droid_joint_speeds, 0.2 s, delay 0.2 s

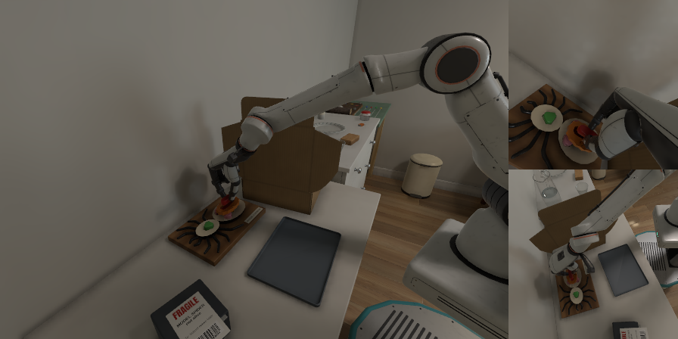R joints -33 33 83 -27 34 19, 688 398 101, -1 -1 -100, 95 32 -1, 3, tips 21 48 176, 23 82 178, 10 64 89, -15 61 79, -31 59 72. Torso joints 429. Camera 86 725 549, 71 -53 -46, -61 -79 -3

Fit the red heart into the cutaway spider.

[-0.01, 0.04, 0.02, -0.03, -0.06, 0.07, 1.00, 0.000, 0.000, 0.000, 0.000, 0.000, 0.000, 0.000, 0.000, 0.000, 0.000, 0.000, 0.000, 0.000, 0.000, 0.000, 0.000]
